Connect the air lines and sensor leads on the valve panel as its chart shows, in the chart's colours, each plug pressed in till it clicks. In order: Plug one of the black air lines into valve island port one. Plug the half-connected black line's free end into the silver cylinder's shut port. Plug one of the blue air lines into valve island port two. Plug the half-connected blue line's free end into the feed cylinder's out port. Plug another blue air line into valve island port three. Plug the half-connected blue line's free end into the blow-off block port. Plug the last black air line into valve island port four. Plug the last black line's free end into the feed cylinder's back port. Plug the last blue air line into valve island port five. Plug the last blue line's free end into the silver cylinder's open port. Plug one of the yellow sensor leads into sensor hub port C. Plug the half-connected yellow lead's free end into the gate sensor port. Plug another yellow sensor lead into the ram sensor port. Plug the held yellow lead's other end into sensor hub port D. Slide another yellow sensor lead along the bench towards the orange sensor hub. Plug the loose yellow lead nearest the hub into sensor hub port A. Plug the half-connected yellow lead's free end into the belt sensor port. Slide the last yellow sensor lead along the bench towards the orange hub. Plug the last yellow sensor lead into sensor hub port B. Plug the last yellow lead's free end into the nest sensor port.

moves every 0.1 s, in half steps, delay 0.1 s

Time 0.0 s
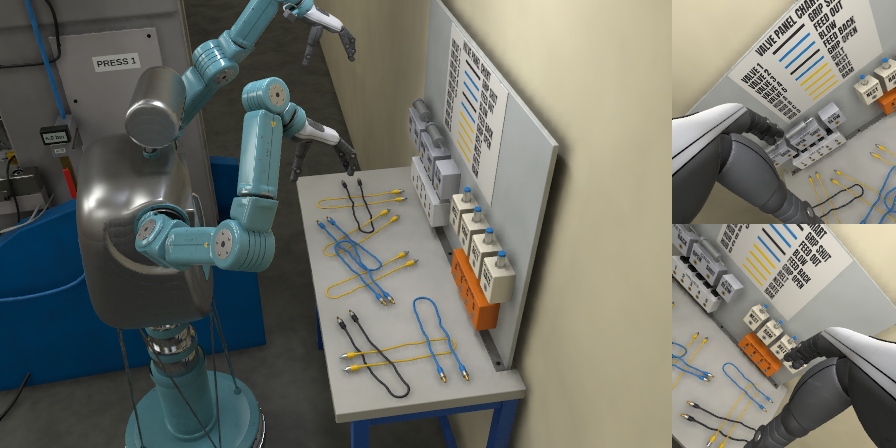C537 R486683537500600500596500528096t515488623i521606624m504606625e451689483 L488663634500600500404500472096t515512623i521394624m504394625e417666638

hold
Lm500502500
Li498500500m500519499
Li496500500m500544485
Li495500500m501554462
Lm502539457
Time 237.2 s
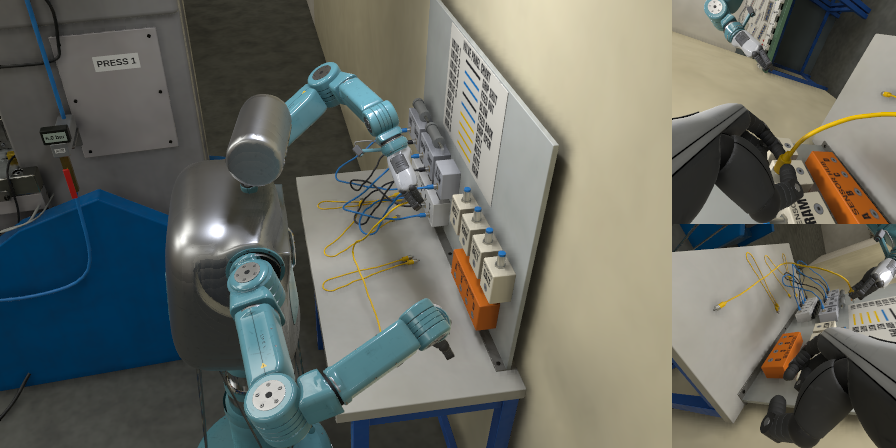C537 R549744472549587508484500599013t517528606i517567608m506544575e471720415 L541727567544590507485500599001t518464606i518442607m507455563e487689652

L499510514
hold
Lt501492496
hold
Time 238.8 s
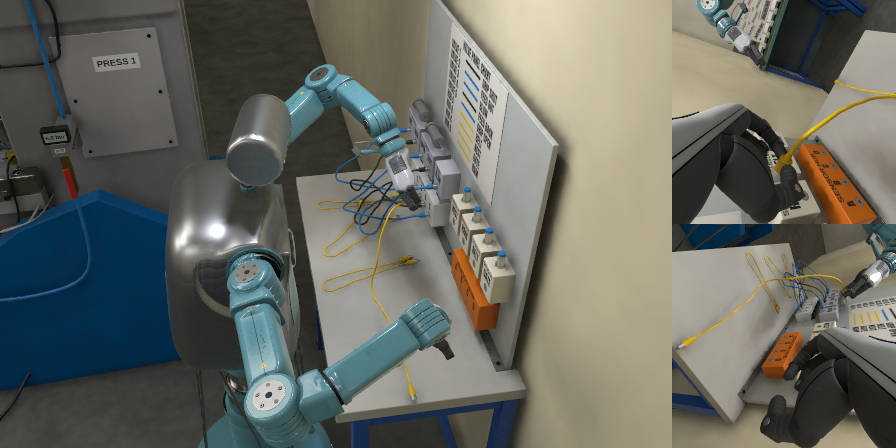C537 R549744472549587508484500599013t517528606i517567608m506544575e471720415 L540730572543590507485500599002t518465606i520442608m507454562e485692656

hold
hold
hold
hold
hold
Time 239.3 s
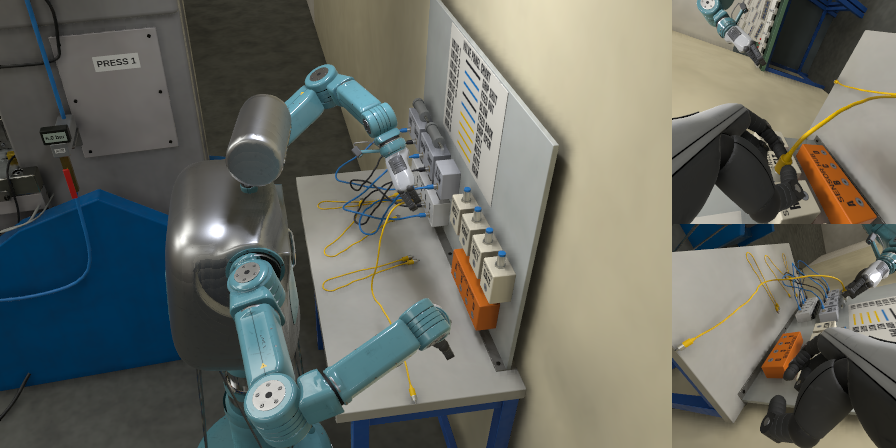C537 R549744472549587508484500599013t517528606i517567608m506544575e471720415 L540730572543590507485500599002t518465606i520442608m507454562e485692656

hold
hold
L504500498 B499500500
L508500498 B496501500
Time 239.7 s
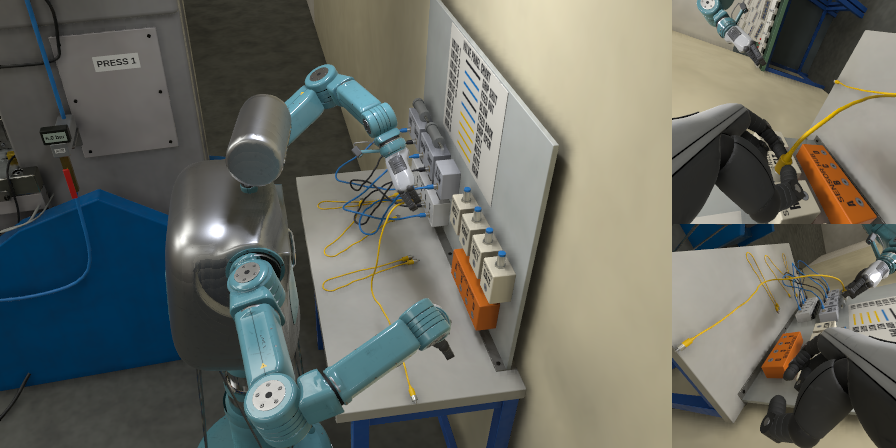C537 R549744472549587508484500599013t517528606i517567608m506544575e471720415 L540730572543590507485500599002t518465606i520442608m507454562e485692656

L514498499 B493502500
L518498499e506498492 B491503500
L522500497e508496488 B489503500
L526500497 B487503500
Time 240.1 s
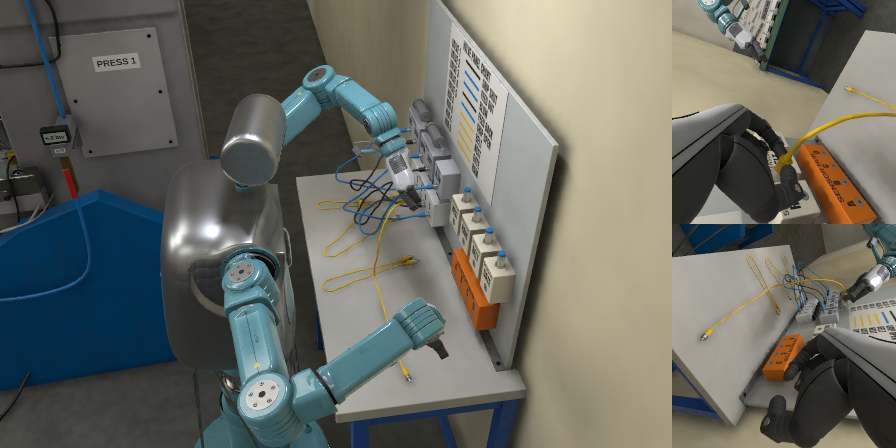C537 R545744473549587508484500599013t517528606i517567608m506544575e469720415 L541730572543590507484500599002t518465606i520442608m507454562e484692655

L528498497 B486503500
L528498497 B486504500
L528500497 B487504500
R500500500 L524502497 B489503500
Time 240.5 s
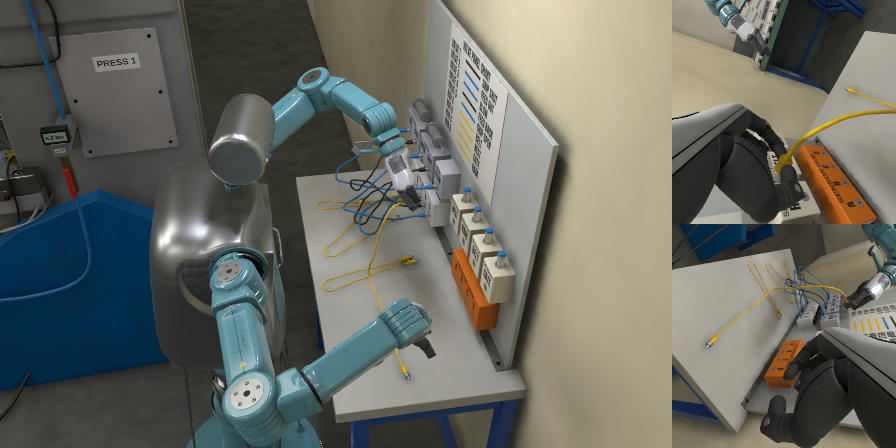C537 R539744473549587508484500599013t517528606i517567608m506544575e463720416 L540730572543590507485500599002t518465606i520442608m507454562e481693653

L520500497 B491502500
L516500497 B494502500
B496501500
L504500502
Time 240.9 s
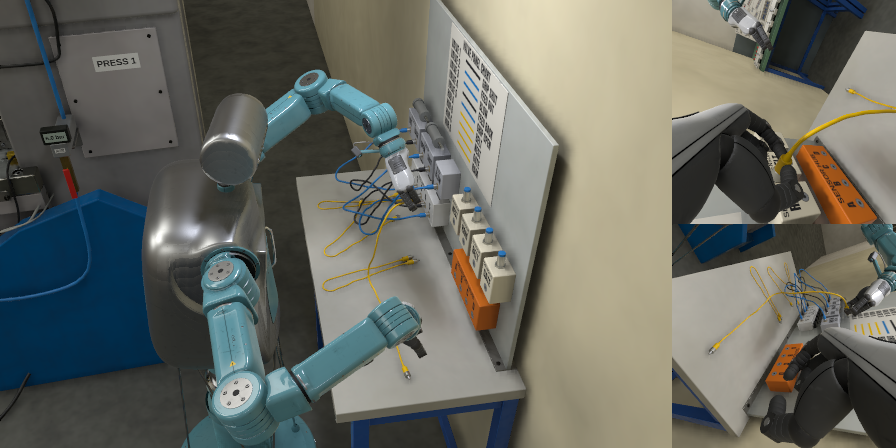C537 R535744474549587508484500599013t517528606i517567608m506544575e458720416 L540730571543590507485500599002t518465606i520442608m507454562e479694651

hold
hold
hold
hold
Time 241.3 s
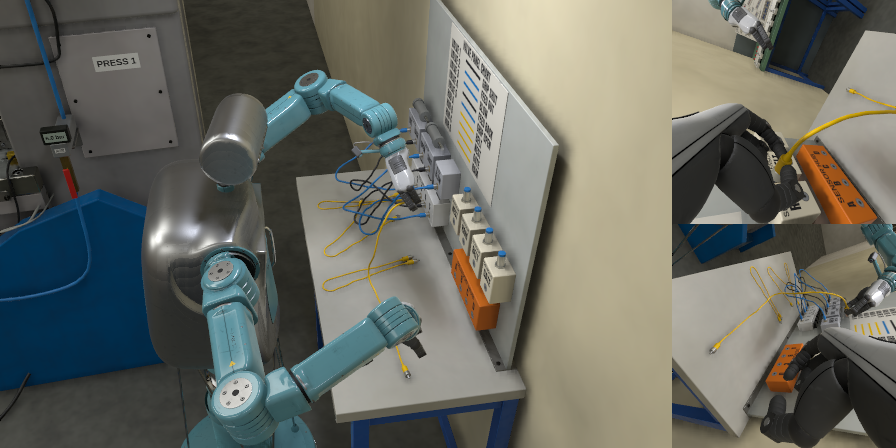C537 R535744474549587508484500599013t517528606i517567608m506544575e458720416 L540730571543590507485500599002t518465606i520442608m507454562e478694651

L500500500
hold
hold
R500518508500518502500
R501536516500536504500
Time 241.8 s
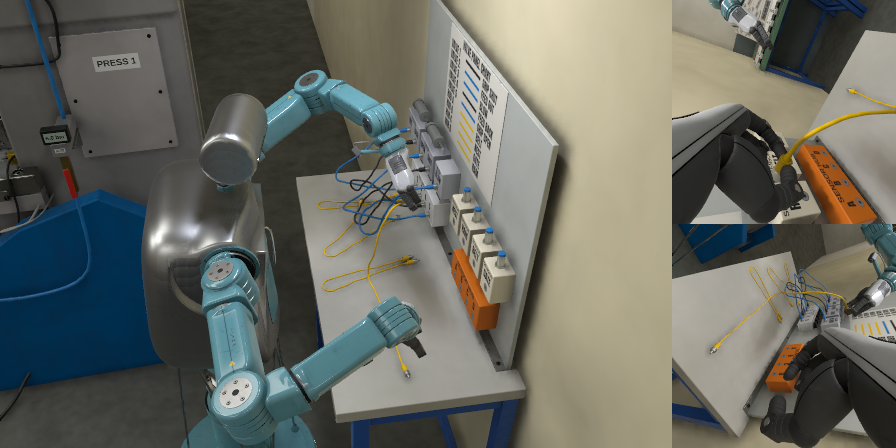C537 R535744474549587508484500599013t517528606i517567608m506544575e458720416 L540730571543590507485500599002t518465606i520442608m507454562e478694651

R501550520500550504500
R503556524502556504500
R503560526502560504500
R503562528502560504500
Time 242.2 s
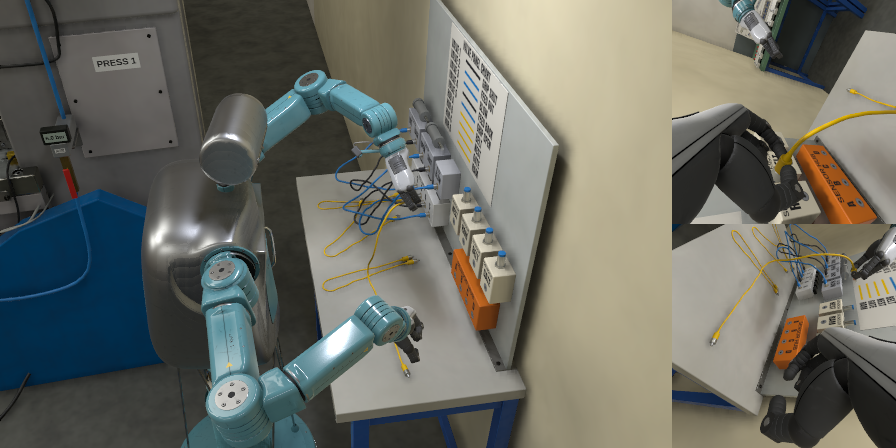C537 R536753477546588492517500599013t517528606i517567608m506544575e455721416 L540730571543590507485500599002t518465606i520442608m507454562e478694651

R503564528502560504500
R501566528504560504500
R503566530504560504500
R503568530504560502500
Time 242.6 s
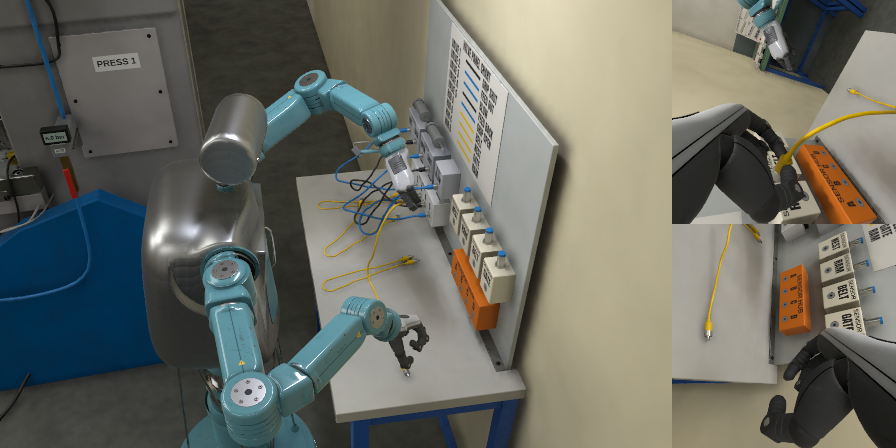C537 R536767482536590475556500583013t517528606i517567608m506544575e461722417 L540730571543590507485500599002t518465606i520442608m507454562e478694651

R505570532504562502500e591510539
R505572532506562502500e594518550
R505576528504558502500e592524557
R503584524504550502500
